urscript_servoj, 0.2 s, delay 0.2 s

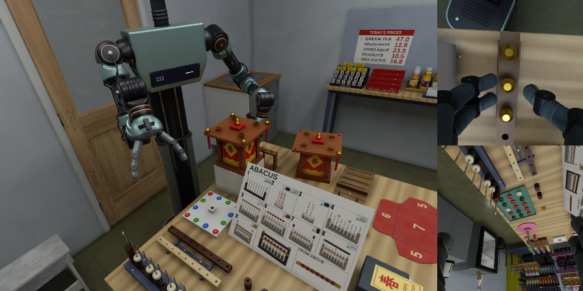R joints 19 0 126 0 -111 -90, 541 -238 398, 56 0 -83, 0 100 0, 126, tips 0 -75 146, 12 74 147, -12 74 147. L joints -24 38 121 41 -99 -50, 260 336 150, -18 -7 -98, -36 93 0, 28, tips 0 23 146, 12 -22 147, -12 -22 146. Torso joints 935. Base. Camera 1142 -350 795, -76 39 -52, 50 86 -8
servoj([0.3290, 0.0071, 2.2049, 0.0056, -1.9329, -1.5662]) # right
rq_move(0) # right
set_thumb([0.000, -0.075, 0.146]) # right
set_index([0.012, 0.074, 0.147]) # right
set_middle([-0.012, 0.074, 0.147]) # right
servoj([-0.4183, 0.6566, 2.1064, 0.7109, -1.7359, -0.8694]) # left
rq_move(198) # left
set_thumb([0.000, 0.023, 0.146]) # left
set_index([0.012, -0.022, 0.147]) # left
set_middle([-0.012, -0.022, 0.146]) # left
set_torso([0.935])
set_base([0.000, 0.000, 0.0000])

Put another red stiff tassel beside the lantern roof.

servoj([-0.4132, 0.6406, 2.0919, 0.6960, -1.7348, -0.8846]) # left
set_base([0.000, 0.000, 0.0004])
